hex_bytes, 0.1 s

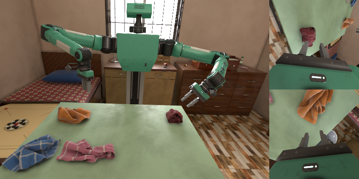R -278 370 820, 1 100 -2, -73 2 68, 41. L 326 411 773, -67 74 1, -73 -66 20, 41. Base. Camera 1320, 2 40 92, 100 -4 0

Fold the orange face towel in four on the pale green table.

80680183D8088098C4A198258708028107FB8D8A02800800800
